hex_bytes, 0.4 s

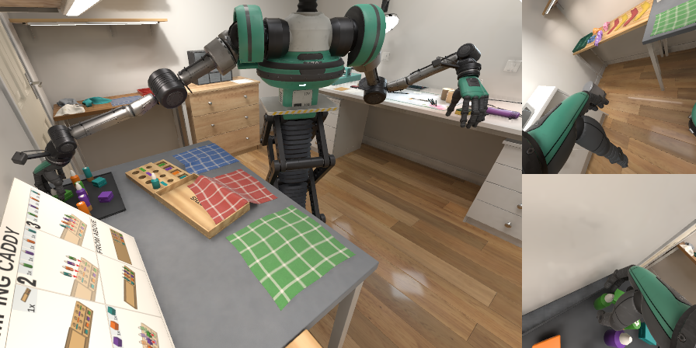R -680 454 638, -4 99 -11, -94 0 34, 44, tips 15 17 124, 24 76 126, 6 76 126, -10 41 66, -21 38 59. L 687 290 834, 0 100 0, 17 0 99, 96, tips 15 12 123, 21 -106 124, 4 -106 125, -13 -107 122, -28 -104 102. Base. Camera 512, -1 52 85, 100 2 0

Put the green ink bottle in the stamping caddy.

7F27F68488008008008B5800800800800800800800800800800800800800800800800800800800800800000800800800800800800800800800800800800800800800800800800
